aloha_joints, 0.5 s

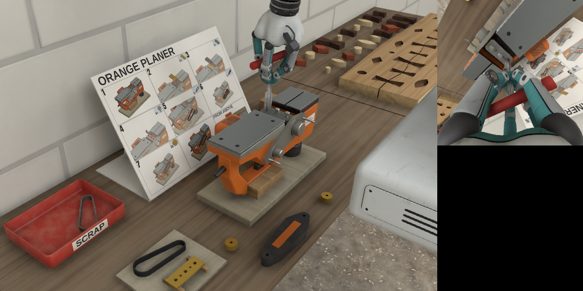R joints 21 22 119 7 32 -19, 524 -156 251, 14 1 -99, 98 -13 14, 3, tips 0 -10 147, 9 -3 148, 4 7 151, -6 9 146, -10 -3 147. Torso joints 811. Base. Camera -1 673 698, 53 -65 -54, -78 -63 0
[0.358, 0.390, 2.070, 0.121, 0.554, -0.333, 0.02, 0.000, -0.010, 0.147, 0.009, -0.003, 0.148, 0.004, 0.007, 0.151, -0.006, 0.009, 0.146, -0.010, -0.003, 0.147, 0.811, 0.000, 0.000, 0.000]

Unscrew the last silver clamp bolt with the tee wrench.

[0.402, 0.440, 1.987, 0.220, 0.698, -1.343, 0.17, 0.000, 0.012, 0.132, -0.015, 0.002, 0.132, -0.021, -0.030, 0.113, 0.009, -0.014, 0.125, 0.017, 0.008, 0.127, 0.812, 0.000, 0.000, 0.000]
